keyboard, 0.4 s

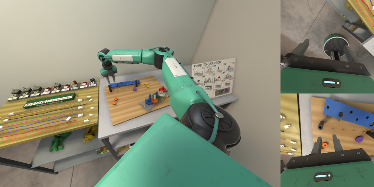R -228 454 605, 0 100 -1, 78 0 63, 34. L -552 315 38, 0 100 0, 70 0 72, 110. Base. Head -46 44. Camera 582, 0 70 72, 100 0 0

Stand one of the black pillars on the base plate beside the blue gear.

R> a25 f12 w4 L> a1 s1
